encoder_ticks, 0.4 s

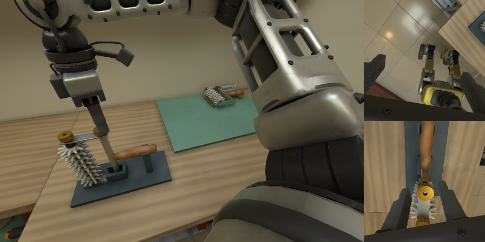R joints 130 31 -114 100 -57 84 162, 416 -121 1073, 0 0 -100, -98 22 0, 41. L joints -21 147 56 75 140 -115 36, 366 234 1300, 0 0 -100, 0 -100 0, 110. Torso joints 383. Base. Head -46 37. Camera 101 -62 1271, 56 -57 -60, -72 -70 0
3532,2406,746,3190,1402,3001,3896,41,1813,3717,2685,2904,3645,741,2456,110,383,0,0,2048,1528,2465

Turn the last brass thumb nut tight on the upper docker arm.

3608,2572,742,3256,1399,3100,3829,41,1814,3717,2685,2904,3644,741,2456,110,383,0,0,2048,1528,2465
